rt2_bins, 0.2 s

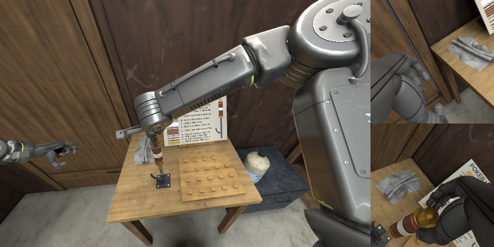R 461 29 300, 0 -1 -100, 99 14 0, 35, tips 13 15 105, 20 63 105, 6 63 106, -8 34 53, -18 34 47. L 523 369 201, -9 -33 -94, -97 26 0, 26, tips 13 -13 91, 13 -66 91, 6 -37 63, -8 -33 55, -18 -33 50. Base. Camera 137 -16 621, 77 -16 -62, -21 -98 0

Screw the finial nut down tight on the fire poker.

0 128 128 128 126 128 203 147 128 128 128 128 128 128 128 128 128 128 128 129 129 127 130 128 128 128 128 128 128 175 128 128 128 128 128 128 128 128 128 128 128 128 128 128 128 128 128 128
